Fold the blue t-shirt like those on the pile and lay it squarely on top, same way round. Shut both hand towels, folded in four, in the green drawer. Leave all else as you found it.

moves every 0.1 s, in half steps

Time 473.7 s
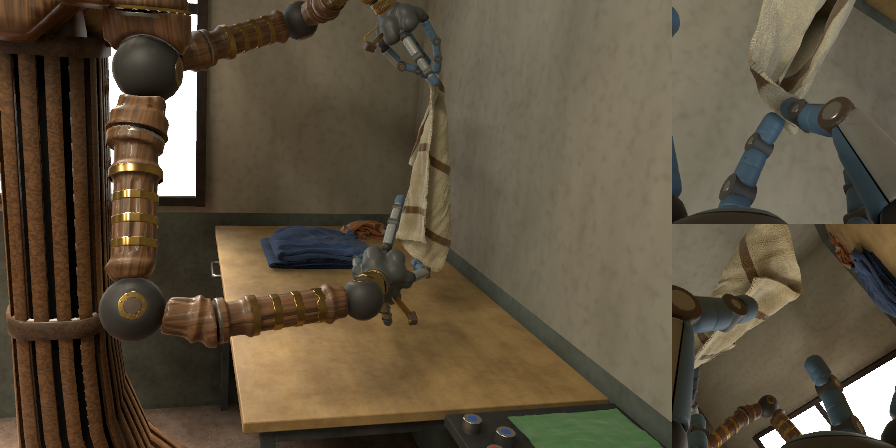C514 R536609597531503595405500531070t500455679i645500658m500545679r354500657e414606500 L552502647566574511425564515002t500509679i616500677m501487680r385500677e465474732

hold
hold
L496498502
hold
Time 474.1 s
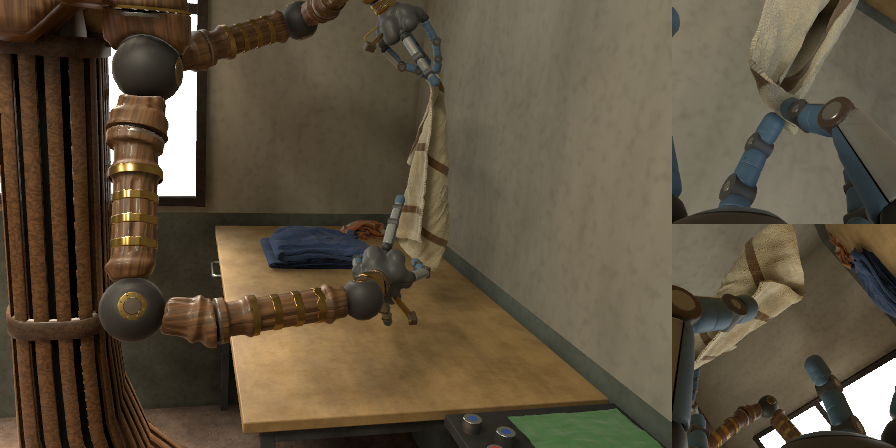C514 R536609597531503595405500531070t500455679i645500658m500545679r354500657e414606500 L552502647566574511425564515002t500509679i616500677m501487680r385500677e465474732

hold
hold
hold
hold
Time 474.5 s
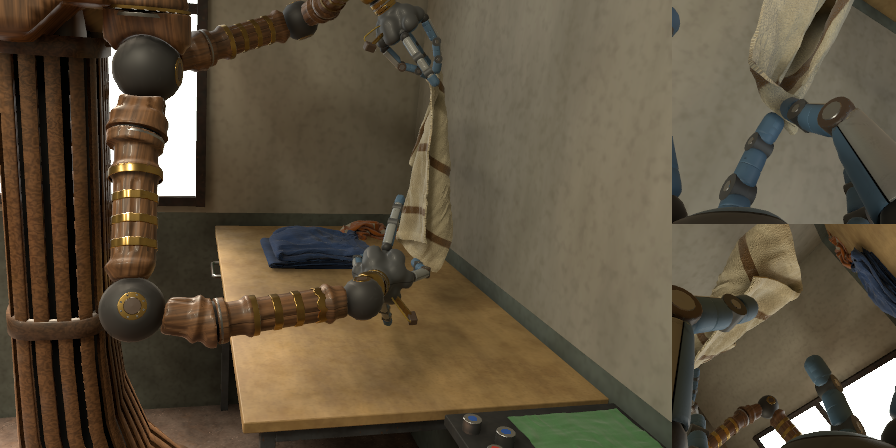C514 R536609597531503595405500531070t500455679i645500658m500545679r354500657e414606500 L552502647566574511425564515002t500509679i616500677m501487680r385500677e465474732

hold
hold
hold
hold
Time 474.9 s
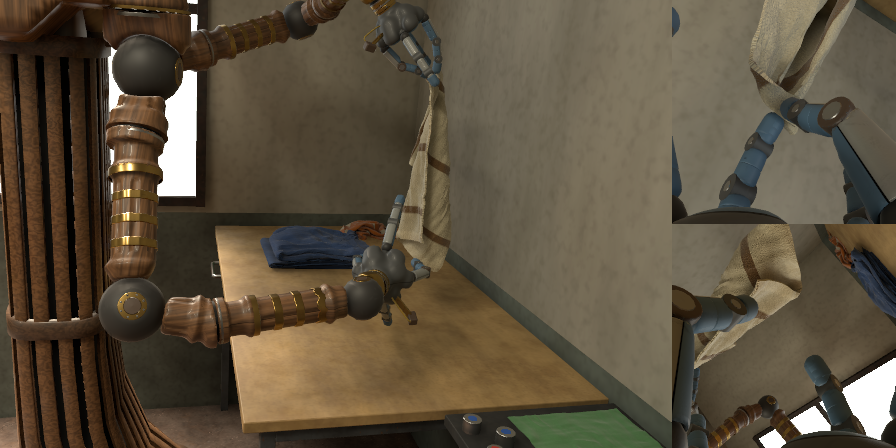C514 R536609597531503595405500531070t500455679i645500658m500545679r354500657e414606500 L552502647566574511425564515002t500509679i616500677m501487680r385500677e465474732

hold
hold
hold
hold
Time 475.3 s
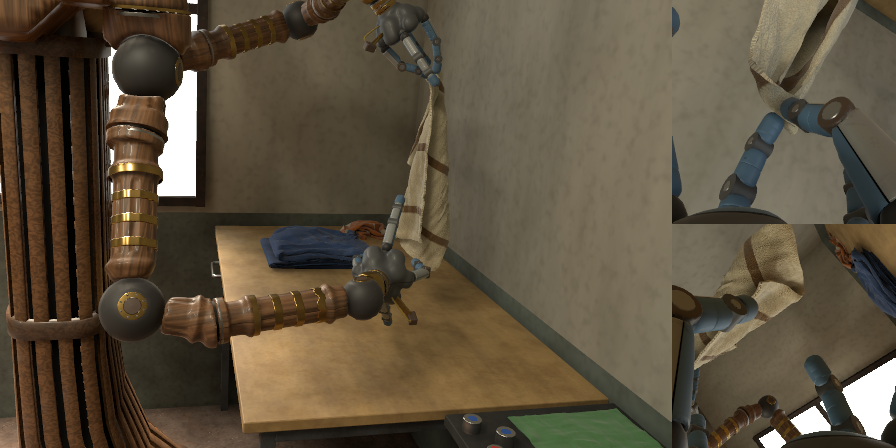C514 R536609597531503595405500531070t500455679i645500658m500545679r354500657e414606500 L552502647566574511425564515002t500509679i616500677m501487680r385500677e465474732

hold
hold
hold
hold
